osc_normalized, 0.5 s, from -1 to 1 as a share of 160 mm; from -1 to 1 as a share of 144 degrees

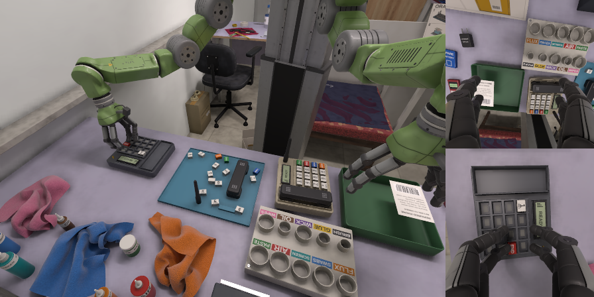R 551 -316 64, 2 26 -96, 95 28 9, 35, tips 18 -26 146, 18 25 147, -18 25 147, -18 -24 147. L 392 430 217, 1 0 -100, 42 -91 0, 126, tips 18 74 147, 18 -74 147, -18 -74 147, -18 74 147. Base. Camera 805 339 579, -57 -47 -68, -61 79 -3

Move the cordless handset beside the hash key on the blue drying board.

[-0.201, 0.613, 0.258, -0.028, -0.005, 0.159, 0.18, 0.000, -0.016, 0.000, 0.000, 0.023, 0.000, 0.000, 0.022, 0.000, 0.000, -0.007, -0.014, -0.001, -0.002, 0.001, 0.000, 0.000, 0.000, -1.00, 0.000, 0.000, 0.000, 0.000, 0.000, 0.000, 0.000, 0.000, 0.000, 0.000, 0.000, 0.000, 0.002, 0.000, 0.000]
